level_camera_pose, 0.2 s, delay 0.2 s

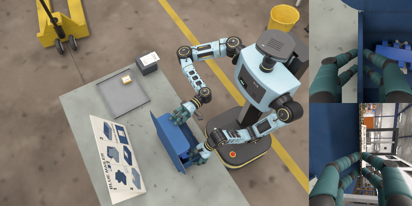R 13 1273 598, -77 9 -63, -8 -100 -4, 0, tips 19 -6 130, 19 7 130, -19 7 130, -19 -6 130. L 119 1464 454, -51 82 -26, -45 0 89, 4, tips 19 10 131, 19 -10 130, -19 -10 130, -19 10 130. Base. Camera 1530, -6 87 49, 100 7 0
R503818400423509437492400496000t500500500i500500500m500500500r500500500 L530866364449582474455500589004t500500500i500500500m500500500r500500500 B500500500

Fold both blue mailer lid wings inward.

R502828399424482438517402509000t500506497i500491496m500489494r500509496 L530866363449582474455500589000t500485492i500520490m500520490r500480489
